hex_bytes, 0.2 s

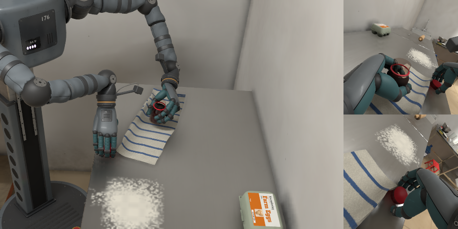R -122 992 1078, 0 100 0, 9 0 -100, 54, tips 15 12 124, 21 81 125, 4 81 125, -13 82 121, -27 83 109. L 14 949 1201, -60 49 -63, -66 14 74, 25, tips 24 -26 123, 22 -65 123, 3 -67 124, -11 -44 55, -22 -42 50. Camera 1010, 5 61 79, 100 -8 0

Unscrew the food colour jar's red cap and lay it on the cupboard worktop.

8037F881880080080087B8008278008007E68008007E68008007E68008007E68007E67ED8068277F689DE59800800800800800800800800800800800800800800800
